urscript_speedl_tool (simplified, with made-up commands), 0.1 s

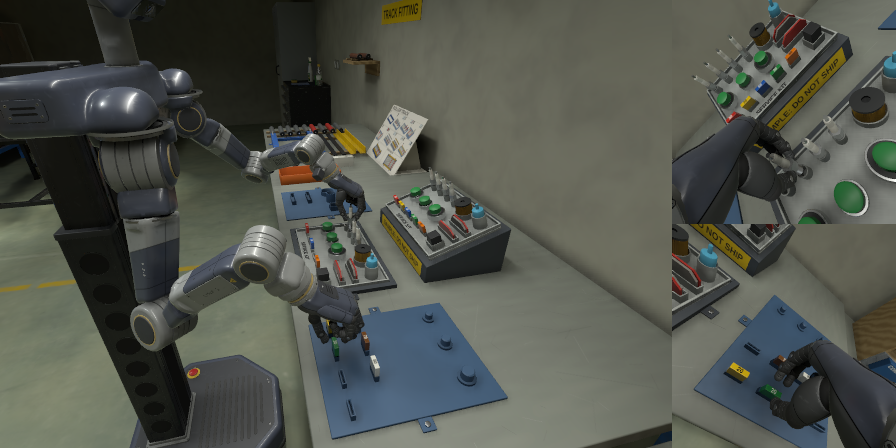R -10 488 474, 0 100 0, 98 0 21, 21, tips 15 29 124, 24 65 126, 7 65 125, -9 40 66, -21 39 60. L 37 475 936, 1 100 0, -100 1 1, 10, tips 15 -34 124, 24 -60 126, 7 -57 125, -10 -43 56, -22 -42 51. Base. Camera 544, -1 47 88, 100 1 0

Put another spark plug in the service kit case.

right: speedl(in_tool([0.004, 0.005, 0.013, 0.00, 0.00, 0.00]), a=5)
right: rq_move(199)
right: set_thumb([0.000, 0.000, 0.000])
right: set_index([0.000, 0.000, 0.000])
right: set_middle([0.000, 0.000, 0.000])
right: set_ring([0.000, 0.000, 0.000])
right: set_little([0.000, 0.000, 0.000])
left: speedl(in_tool([-0.001, 0.000, 0.009, 0.01, 0.09, -0.04]), a=5)
left: rq_move(255)
left: set_thumb([0.000, 0.000, 0.000])
left: set_index([0.000, 0.000, 0.000])
left: set_middle([0.000, 0.000, 0.000])
left: set_ring([0.000, 0.000, 0.000])
left: set_little([0.000, 0.000, 0.000])
set_base([0.000, 0.000, 0.00])
